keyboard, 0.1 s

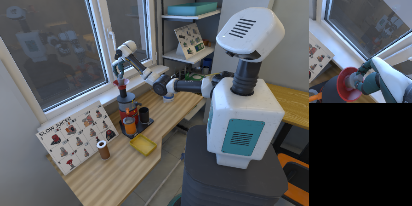R -265 463 1020, 0 100 1, -87 0 50, 16, tips 15 30 124, 24 60 126, 7 62 126, -10 43 56, -22 42 51. Base. Camera 884, -3 57 82, 100 5 0

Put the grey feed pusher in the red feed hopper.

> f10 x15
